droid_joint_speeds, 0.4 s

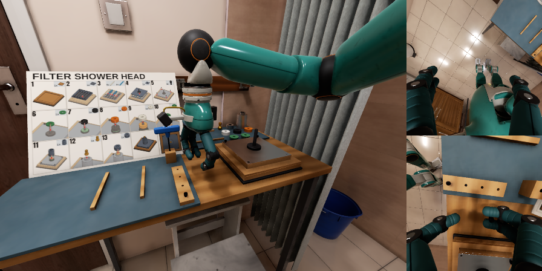R joints 35 67 -24 124 73 -100 74, 365 -303 57, 0 1 -100, 92 -38 -1, 37, tips 0 -32 132, 12 21 130, -12 22 131. L joints 123 76 -67 115 -54 104 -17, 342 184 389, 0 0 -100, 0 -100 0, 126, tips 0 75 145, 12 -74 147, -12 -74 147. Torso joints 465. Base. Head -52 22. Camera 165 -73 250, 58 -73 -37, -78 -62 0

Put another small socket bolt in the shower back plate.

[0.23, -0.12, -0.22, -0.05, -0.01, -0.03, 0.23, 0.82, 0.000, 0.019, 0.000, 0.000, -0.005, 0.001, 0.000, -0.004, 0.000, -0.01, 0.00, -0.01, 0.00, 0.00, -0.01, 0.00, 0.00, 0.000, 0.000, 0.000, 0.000, 0.000, 0.000, 0.000, 0.000, 0.000, 0.002, 0.000, 0.000, 0.000, 0.00, 0.00]
